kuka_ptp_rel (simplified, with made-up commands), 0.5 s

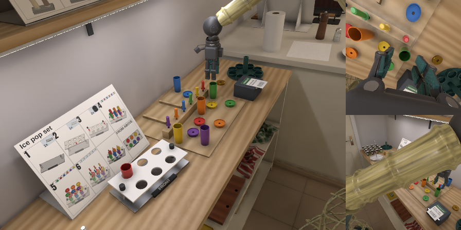R joints 147 44 10 102 -53 -56 21, 711 -471 1013, 1 0 -100, -5 -100 0, 56. Torso joints 645. Base. Camera 493 710 1616, 29 -76 -58, -95 -30 -8

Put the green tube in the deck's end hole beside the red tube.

PTP_REL {A1 -0.36, A2 0.46, A3 -0.74, A4 0.05, A5 -0.45, A6 0.84, A7 -0.41}
